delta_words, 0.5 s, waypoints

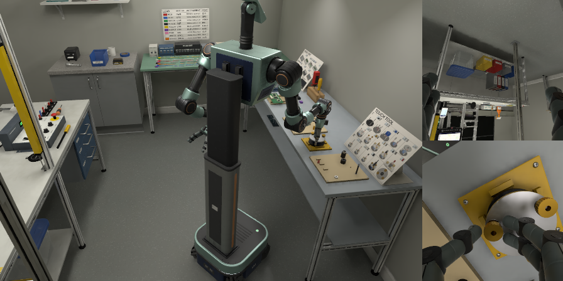R 672 1034 1647, 2 100 2, 30 -2 95, 25, tips 0 -22 146, 12 20 147, -12 20 146. L -103 1083 1639, -60 65 -47, 62 0 -79, 126, tips 0 75 145, 12 -74 147, -12 -74 147. Base. Camera 1964, 0 54 84, 100 1 0

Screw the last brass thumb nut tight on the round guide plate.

R right 1 tipnear 1 ccw 67t500500500i500500500m500499500 L right 0 B500500500
